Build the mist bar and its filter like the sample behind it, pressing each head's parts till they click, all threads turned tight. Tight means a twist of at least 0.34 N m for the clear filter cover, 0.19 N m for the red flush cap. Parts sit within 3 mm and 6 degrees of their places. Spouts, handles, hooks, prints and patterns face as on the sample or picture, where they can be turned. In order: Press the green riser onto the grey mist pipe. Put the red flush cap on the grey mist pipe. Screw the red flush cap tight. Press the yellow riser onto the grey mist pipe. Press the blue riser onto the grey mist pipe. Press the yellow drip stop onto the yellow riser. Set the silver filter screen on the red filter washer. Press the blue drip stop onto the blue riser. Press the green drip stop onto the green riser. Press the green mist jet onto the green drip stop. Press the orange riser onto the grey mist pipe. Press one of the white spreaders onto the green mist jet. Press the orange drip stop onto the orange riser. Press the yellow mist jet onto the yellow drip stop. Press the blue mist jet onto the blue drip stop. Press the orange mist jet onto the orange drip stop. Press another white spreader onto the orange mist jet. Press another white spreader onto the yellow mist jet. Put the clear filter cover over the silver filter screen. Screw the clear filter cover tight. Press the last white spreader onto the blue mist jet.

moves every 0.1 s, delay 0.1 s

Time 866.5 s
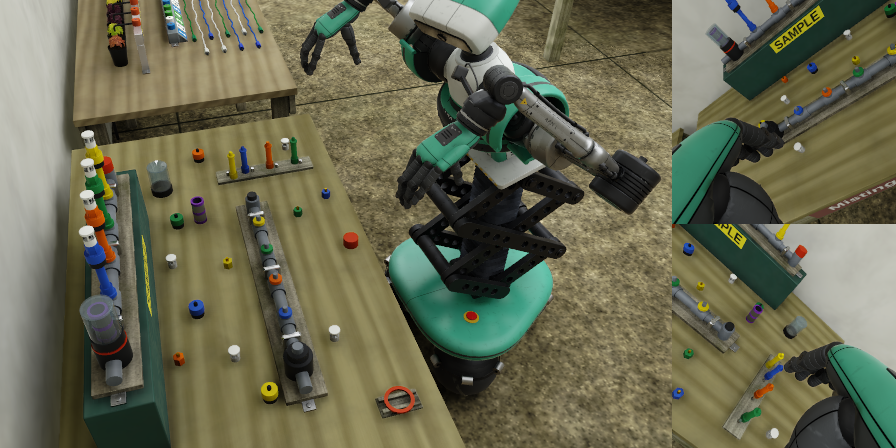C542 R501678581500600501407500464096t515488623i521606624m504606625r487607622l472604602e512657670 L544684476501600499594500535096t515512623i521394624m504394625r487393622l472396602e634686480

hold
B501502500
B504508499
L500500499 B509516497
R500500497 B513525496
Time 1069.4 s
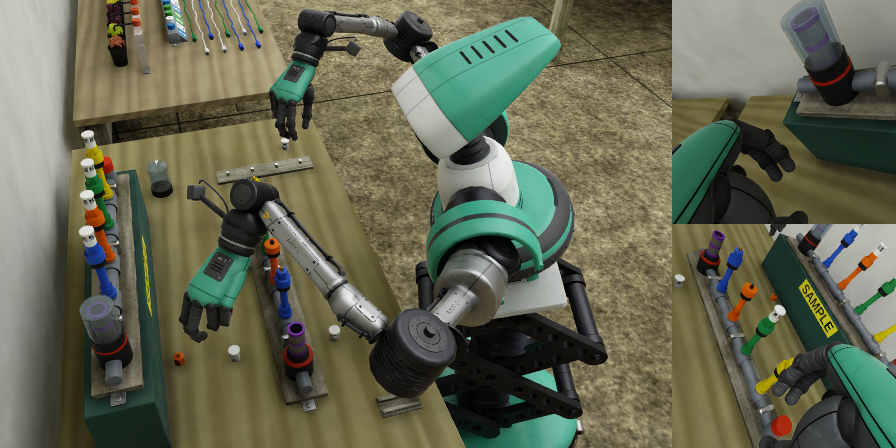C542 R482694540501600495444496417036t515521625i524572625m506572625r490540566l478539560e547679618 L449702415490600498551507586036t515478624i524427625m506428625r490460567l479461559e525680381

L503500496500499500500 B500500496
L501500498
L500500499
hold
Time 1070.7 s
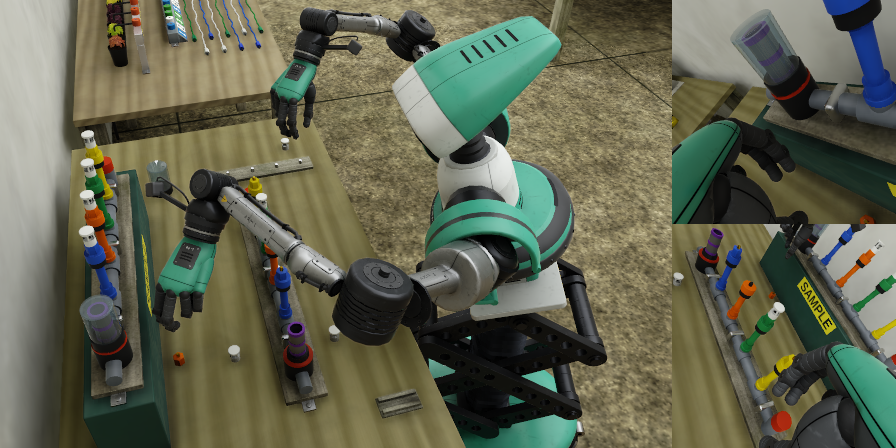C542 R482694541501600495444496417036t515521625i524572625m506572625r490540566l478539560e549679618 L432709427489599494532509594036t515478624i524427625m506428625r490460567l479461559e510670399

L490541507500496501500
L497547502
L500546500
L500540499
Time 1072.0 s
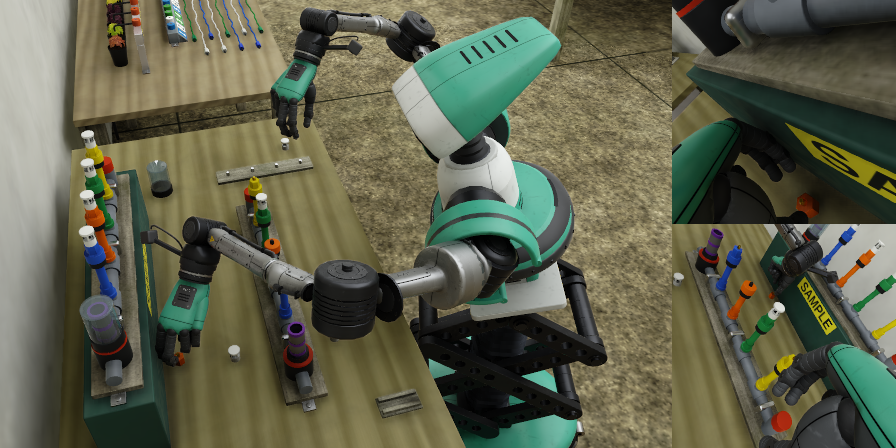C542 R482694541501600495444496417036t515521625i524572625m506572625r490540566l478539560e549679618 L427739431487599493525510596036t515478624i524428626m506428625r490460567l479461559e502678405

L500519500t500496500i500504500m500504500e497510500
L500515500t500497500i500504500m500504500e498510499
L500508500t500497500i500504500m500504500e500504499
Lt500496500i500504500m500504500e499501501
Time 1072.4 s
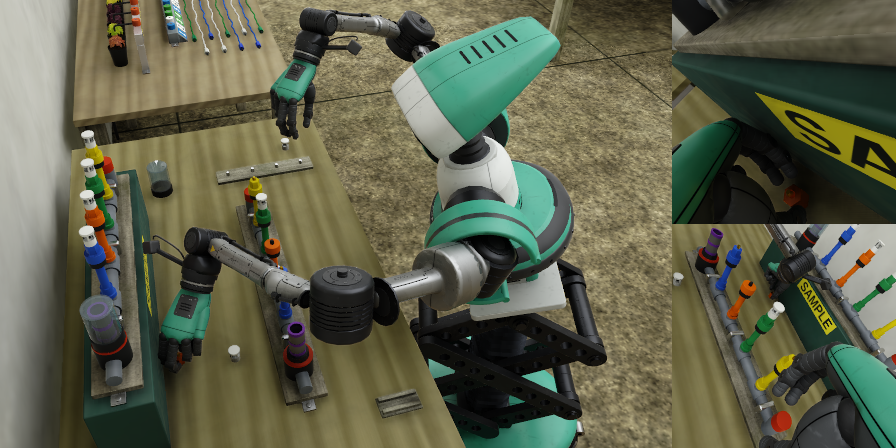C542 R482694541501600495444496417036t515521625i524572625m506572625r490540566l478539560e549679618 L426746431488599493525510596025t515473624i524435625m506433625r490460567l479461559e501682405

Lt500496500i500504500m500504500
L501500500t500496500i500504500m500504500
Lt500496500i500504500m500504500
Lt500501500i500499500m500504500
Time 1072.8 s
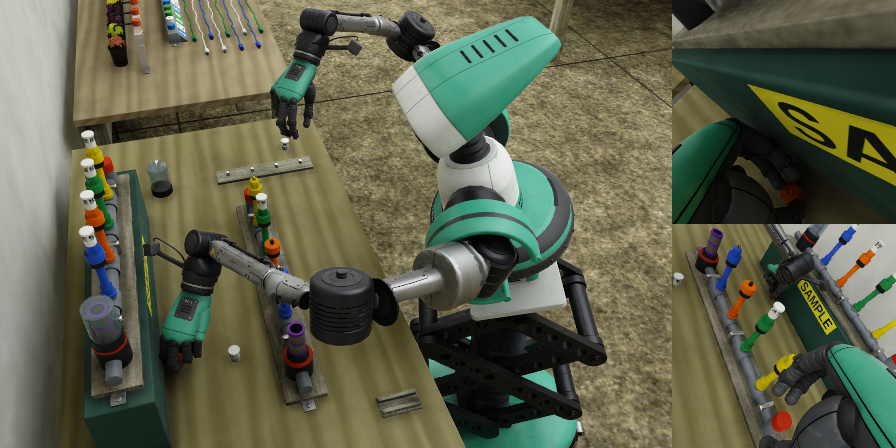C542 R482694541501600495444496417036t515521625i524572625m506572625r490540566l478539560e549679619 L426746431488599493525510596016t515470624i524439625m506438625r490460567l479461559e501682405

Lm500504501
L500500500t500498499i500502499m501500500r500500499
Lt500490498i499506499m500501499r500500498l500499499
Lt501486497i499507499m500502498r500500497l501500497
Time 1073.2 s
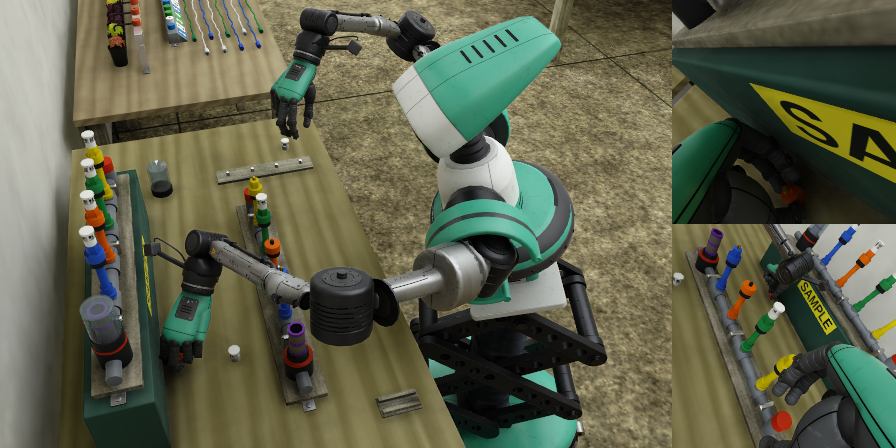C542 R482694541501600495444496417036t515521625i524572625m506572625r490540566l478539560e549679619 L426746431488599493525510596016t515470624i524439625m506441626r490460566l479461559e501682405

Lt501489497i499505499r500500497
Lt502489497i499507498m500505498r500500497l501499497
L500498500t502488496i498508497m500506497r500500497l501500497
L500491500i498509497r500500497
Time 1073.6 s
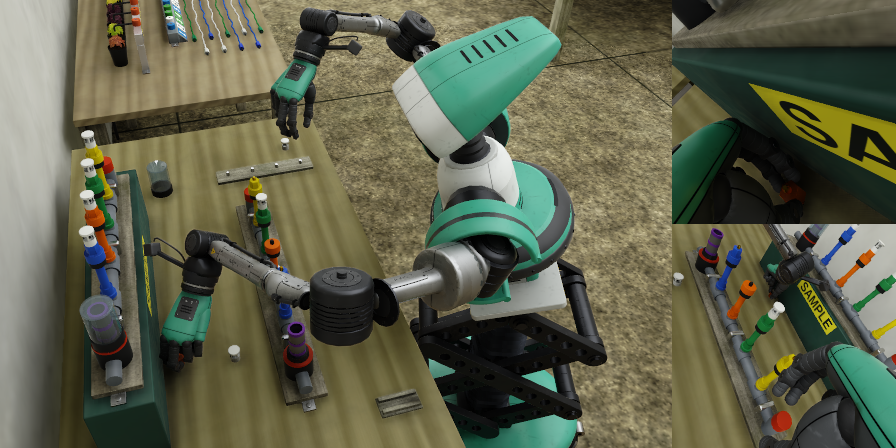C542 R482694541501600495444496417036t515521625i524572625m506572625r490540566l478539560e549679619 L426746431488599493525510596013t515467624i524439626m506440625r490460563l479461556e501682405

L500481500t502486496i498509497r500500497l500500498
L500469500r500500497l500500498
L500460500t503485496
L500453500i498509497m499506498r500499498l500499498
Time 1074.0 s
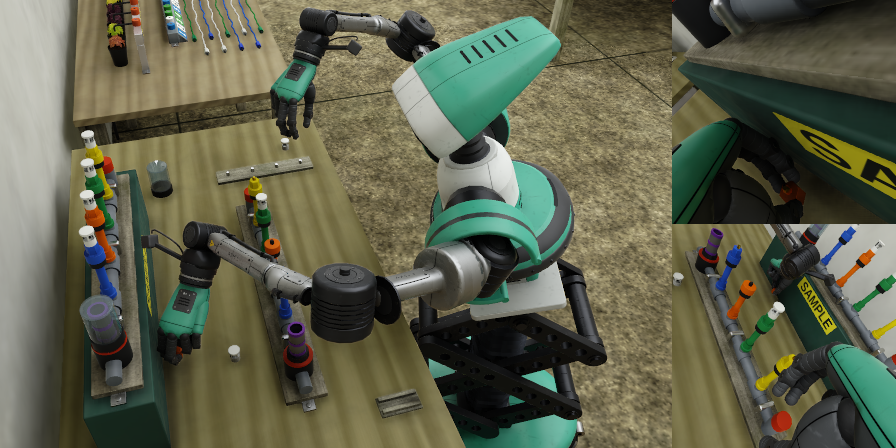C542 R482694541501600495444496417036t515521625i524572625m506572625r490540566l478539560e549679619 L426739431488599493525510596012t514468624i524440626m506441624r491460560l479461553e502679404

L502450501500501500500
L507455506500505500500t503484495i498510497r499499498
L513465512499510500500r499499499l500499499e510489493
L519477517499515500500m500506497
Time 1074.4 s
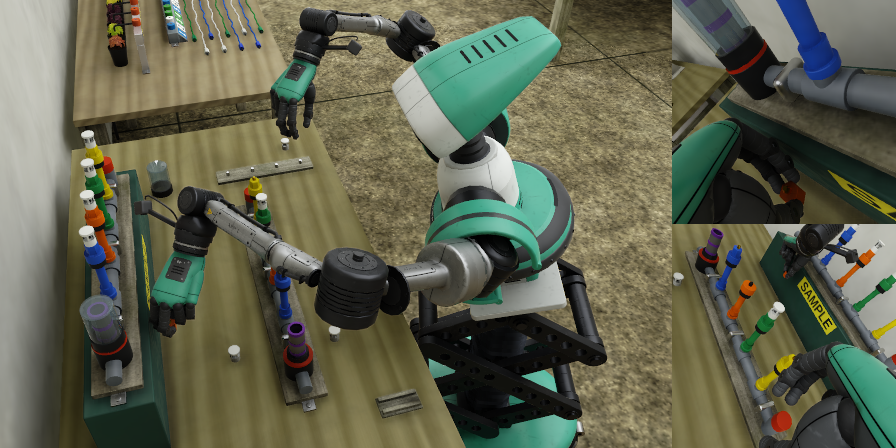C542 R482694541501600495444496417036t515521625i524572625m506572625r490540566l478539560e549679619 L427720432487599493528510596012t515467624i524440626m506441625r490459557l479460552e505671404

L522485520499518500500t503483494i498511496m500507497r500498499
L523488522499519500500t503482494l500499500
L523489522499518499500i498512496
L523489522499518499500
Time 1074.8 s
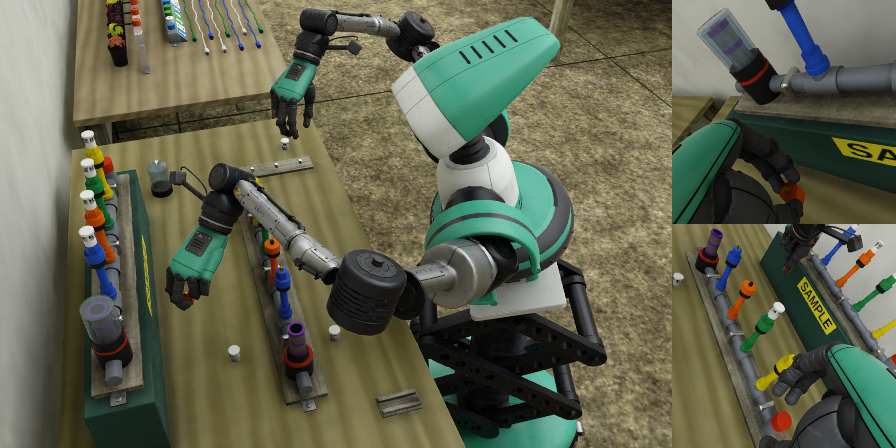C542 R482694541501600495444496417036t515521625i524572625m506572625r490540566l478539560e549679618 L437712441485599495553512584012t515467624i524440626m506441625r490458556l478458551e512668398

L524489522499519500500
L524489522499519500500
L524489522499519500500
L523489522499519500500e509499492
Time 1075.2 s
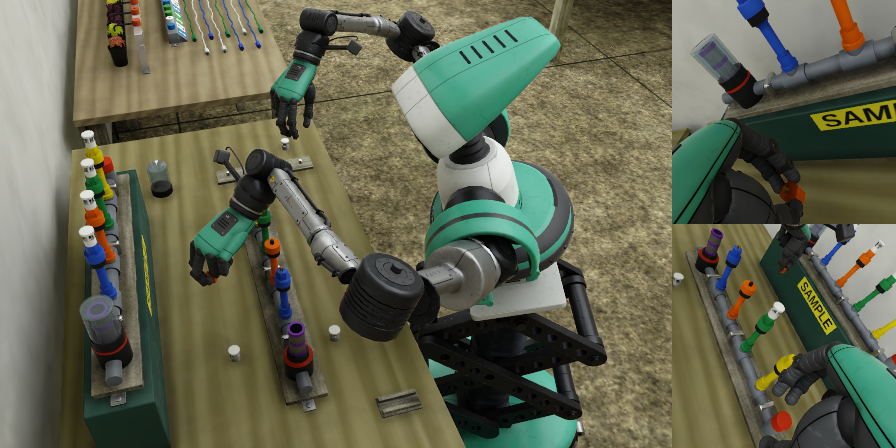C542 R482694541501600495444496417036t515521625i524572625m506572625r490540566l478539560e549679619 L446708449485599497571513569012t515467624i524440626m506441625r490457556l478458551e515667395

L523489521499518500500e507502492
L523489522499518500500
L523489522499519500500
L523489522500519500500
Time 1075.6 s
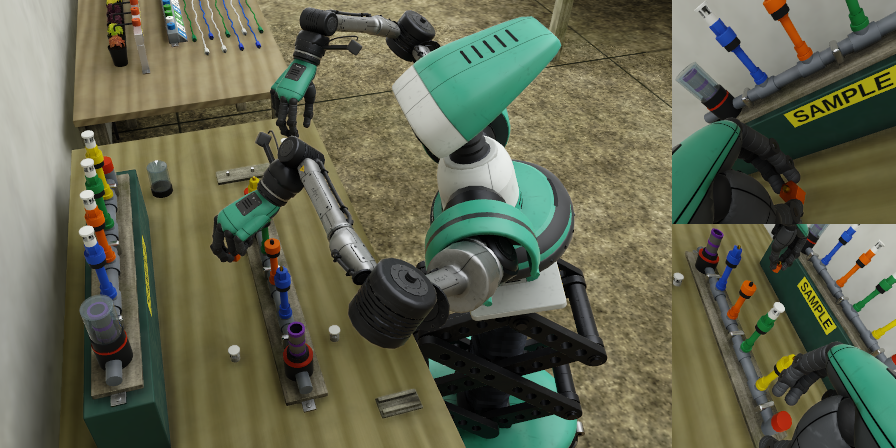C542 R482694541501600495444496417036t515521625i524572625m506572625r490540566l478539560e549679618 L456704458484599499587515548012t515467624i524440626m506441625r490457556l478458551e519667392

L523489521500518501500
L523491520500517501500
L521494519499516500500
L516500515499513500500
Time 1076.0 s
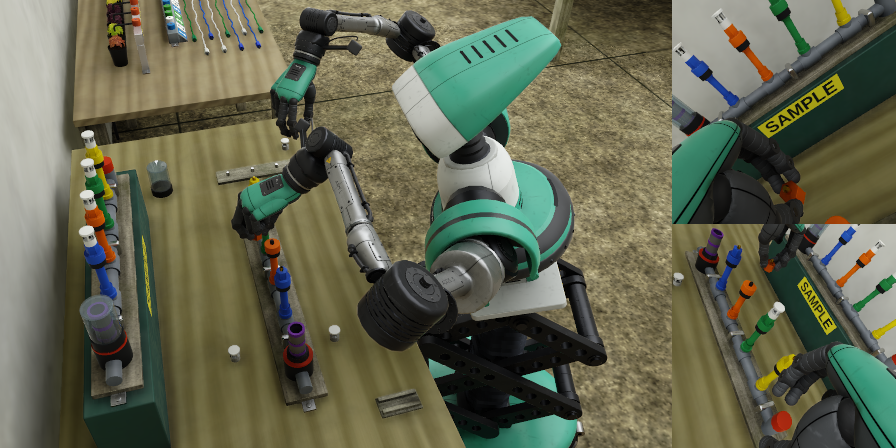C542 R482694541501600495444496417036t515521625i524572625m506572625r490540566l478539560e549679618 L465699467483598503596516523012t515467624i524440626m506441625r490457556l478458551e522666390

L511504510500509500500
L505504505
hold
L500500500
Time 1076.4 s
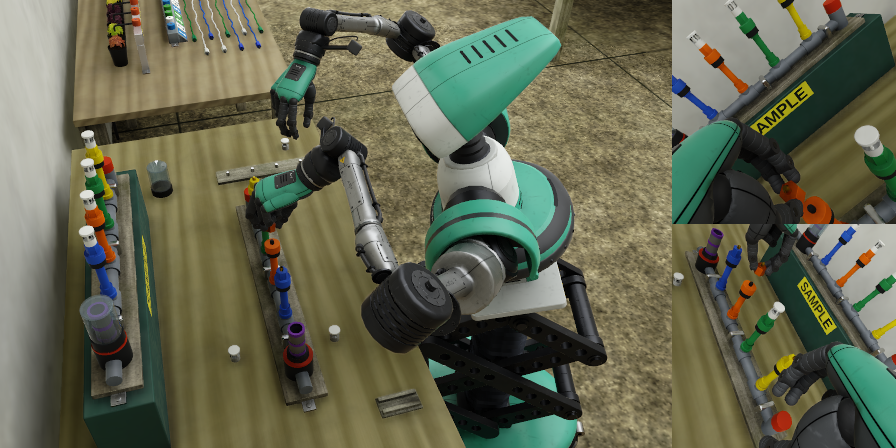C542 R482694541501600495444496417036t515521625i524572625m506572625r490540566l478539560e549679618 L470700472483598504598517510012t515467624i524440626m506441625r490457556l478458551e523666389

hold
L500500499501501500500
L500502499503501499500
L500506498505500497500
L499513498506499496500
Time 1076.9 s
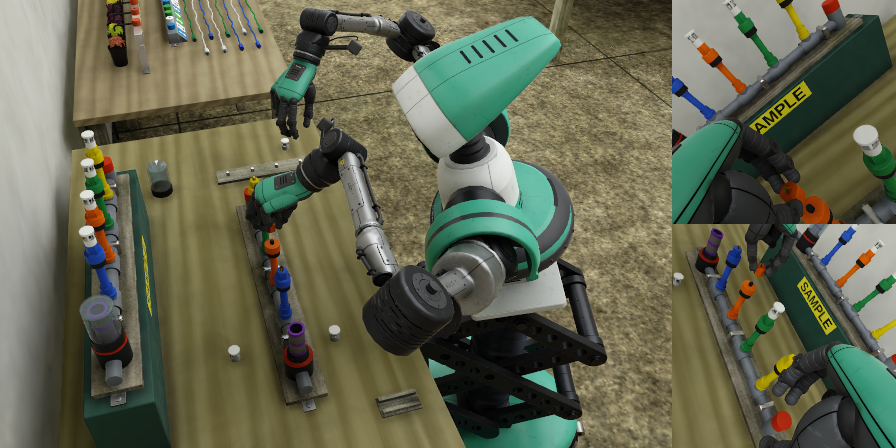C542 R482694541501600495444496417036t515521625i524572625m506572625r490540566l478539560e549679618 L470701472484598506598516509012t515467624i524440626m506441625r490457556l478458551e523667388

L499517498506500497500
L500515498504500498500e500513494
L500510499
L500507500
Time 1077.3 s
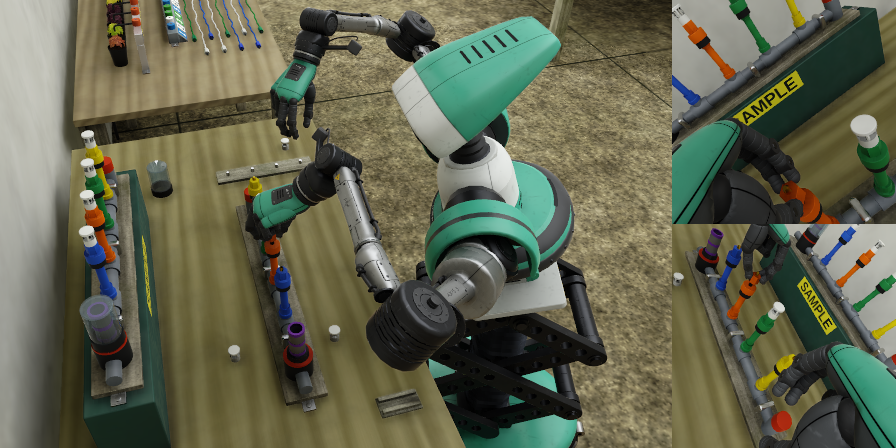C542 R482694541501600495444496417036t515521625i524572625m506572625r490540566l478539560e549679619 L470707471488598514599510510011t515467624i524440626m506442625r490457556l478458551e524671385

L500506500i498513495m500504498
L500504500t503488497i498510496m500502499
hold
Lt504486496i498511496
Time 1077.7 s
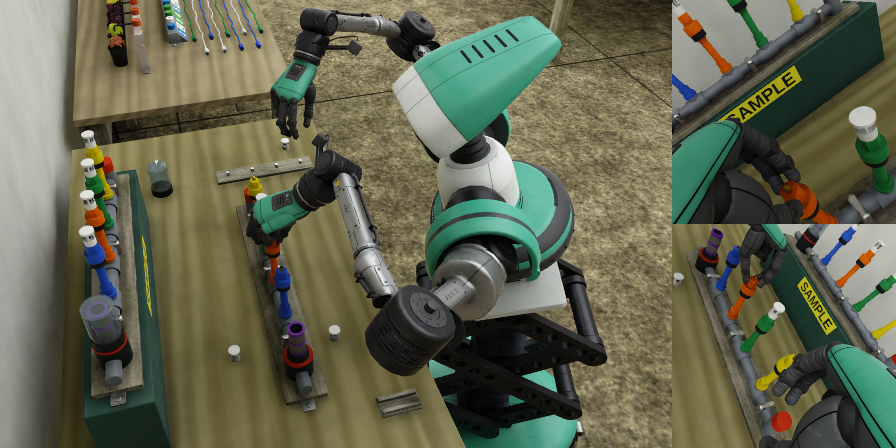C542 R482694541501600495444496417036t515521625i524572625m506572625r490540566l478539560e549679619 L470709471488598514599510510011t514467624i524440626m506443624r490457556l478458551e524673385

Lt504484495i498512496m500503499
L501502500t505479493i497514495m500506498
L501507500t505474489i496517493m500508496
L500512500t505473489m500509496
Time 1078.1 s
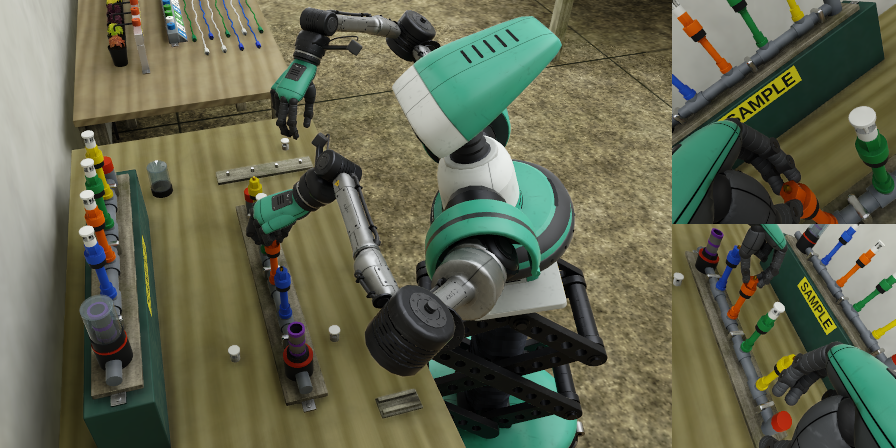C542 R482694541501600495444496417036t515521625i524572625m506572625r490540566l478539560e549679619 L470709471488598514599510511011t515467624i524440626m506443624r490457556l478458551e524673385

L500516500t505473489i497519492m500510496
L500518501
Lt503473489i497516494m499511495
hold
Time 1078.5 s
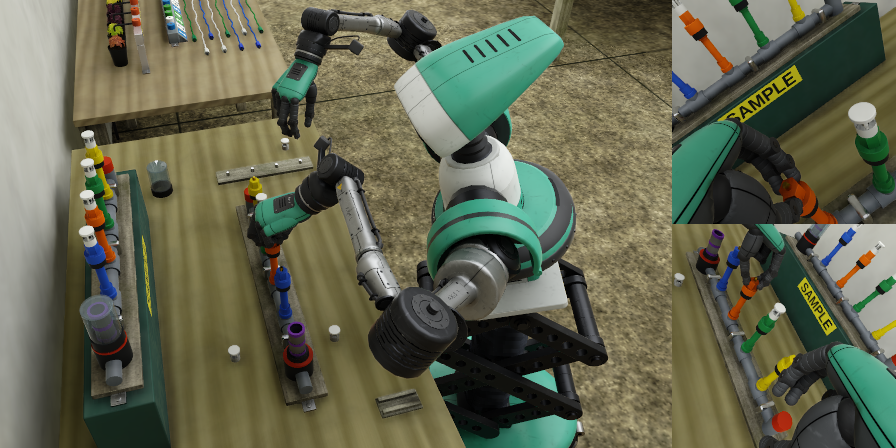C542 R483694541500600495444496417036t515521625i524572625m506572625r490540566l478539560e549679618 L470710471486598514599512511009t516466624i525440626m506443624r490457556l478458551e524673384

L499516501
hold
L499515500
L499508500
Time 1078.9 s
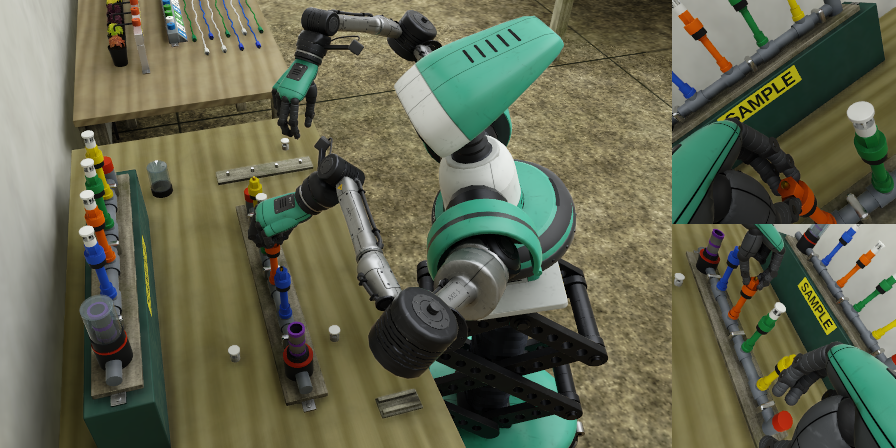C542 R483694541500600495444496417036t515521625i524572625m506572625r490540566l478539560e549679619 L470710471486598514599512511009t515465623i524439626m505443624r490457556l478458551e524673384

L499501501
L499498501
L499496501
L499496501
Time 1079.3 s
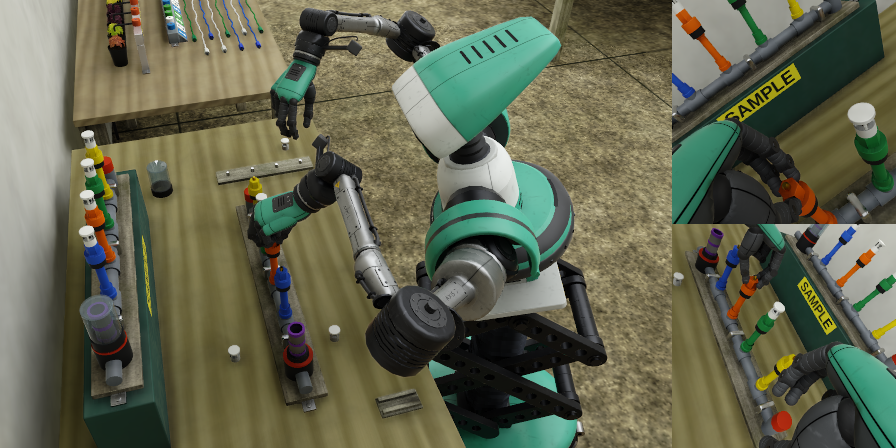C542 R482694541501600495444496417036t515521625i524572625m506572625r490540566l478539560e549679619 L470710471489598514599510511009t514465624i524439626m505444624r490457556l478458551e524673385

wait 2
L500498501t503479492i498513496m501507496
L500499501t501493498i499504499m500503499
Lt500501500i500499500m500499500
L499496501t500501500
L499489500t500502500i500498500m500498500
